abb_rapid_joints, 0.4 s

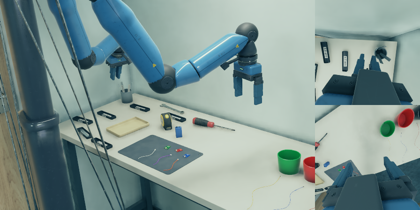R joints 12 21 94 0 -115 -12, 541 -310 1061, 0 0 -100, 0 -100 0, 94. L joints 38 12 87 -17 -90 58, 402 549 959, -8 31 -95, 99 13 -4, 21. Torso joints 845. Base. Camera -414 -1485 1654, 42 83 -37, 87 -48 -9
T_ROB_R: MoveAbsJ [11.5,21.4,93.5,0.0,-114.9,-11.5], vmax, fine, tool0;
T_ROB_R: g_MoveTo 94.0;
T_ROB_L: MoveAbsJ [38.0,11.7,86.7,-17.0,-90.3,57.7], vmax, fine, tool0;
T_ROB_L: g_MoveTo 20.9;
Set_torso [845.0];
Set_base [0.0,0.0,0.0];

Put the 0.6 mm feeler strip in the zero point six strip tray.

T_ROB_R: MoveAbsJ [11.6,21.3,93.7,0.0,-114.9,-11.6], vmax, fine, tool0;
T_ROB_L: MoveAbsJ [31.6,17.9,70.6,-32.8,-75.9,71.8], vmax, fine, tool0;
Set_base [0.1,0.0,0.0];
